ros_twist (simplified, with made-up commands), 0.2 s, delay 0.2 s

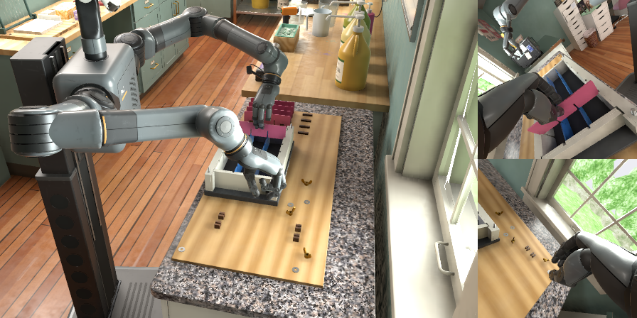R 520 -378 215, -1 0 -100, 100 10 -1, 14, tips 17 32 124, 25 62 124, 6 62 125, -13 40 67. L 526 107 128, -3 -12 -99, 26 96 -13, 0, tips 17 -40 123, 24 -54 125, 6 -53 124, -13 -42 57. Base. Camera 474 -1245 874, -1 84 -55, 100 2 0

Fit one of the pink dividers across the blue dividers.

right_twist: {linear: {x: 0.000, y: 0.000, z: 0.000}, angular: {x: 0.00, y: 0.00, z: 0.00}}
right_gripper: {position: 0.015}
right_thumb: {thumb_x: 0.000, thumb_y: 0.000, thumb_z: 0.000}
right_index: {index_x: 0.000, index_y: 0.000, index_z: 0.000}
right_middle: {middle_x: 0.000, middle_y: 0.000, middle_z: 0.000}
right_ring: {ring_x: 0.000, ring_y: 0.000, ring_z: 0.000}
left_twist: {linear: {x: 0.000, y: 0.000, z: -0.002}, angular: {x: 0.00, y: 0.00, z: 0.00}}
left_gripper: {position: 0.000}
left_thumb: {thumb_x: 0.000, thumb_y: 0.000, thumb_z: 0.000}
left_index: {index_x: 0.000, index_y: 0.000, index_z: 0.000}
left_middle: {middle_x: 0.000, middle_y: 0.000, middle_z: 0.000}
left_ring: {ring_x: 0.000, ring_y: 0.000, ring_z: 0.000}
cmd_vel: {linear: {x: 0.000, y: 0.000}, angular: {z: 0.00}}
